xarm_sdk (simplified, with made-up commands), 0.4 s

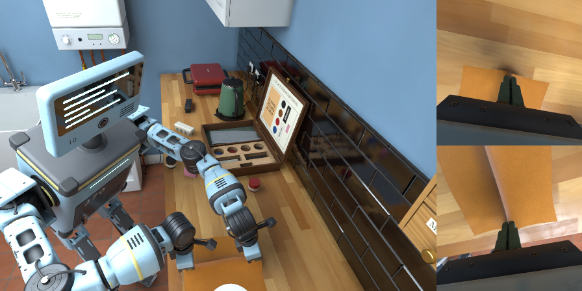R 539 -58 39, 5 9 -99, 63 -77 -4, 2. L 714 84 41, 26 21 -94, 63 -78 0, 2. Base. Camera 827 -414 885, -38 69 -62, 86 51 3
right.set_servo_cartesian([539.1, -57.6, 39.4, -177.9, -5.6, 39.1])
right.set_gripper_position(18)
left.set_servo_cartesian([713.8, 84.1, 40.7, -179.9, -19.4, 38.8])
left.set_gripper_position(18)
base.move(0.0, 0.0, 0.0)

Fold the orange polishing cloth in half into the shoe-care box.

right.set_servo_cartesian([530.1, -35.3, 112.7, -166.1, -12.3, 37.1])
right.set_gripper_position(0)
left.set_servo_cartesian([709.2, 101.0, 113.2, -180.2, -16.0, 36.8])
left.set_gripper_position(0)
base.move(-0.1, 0.2, 0.0)
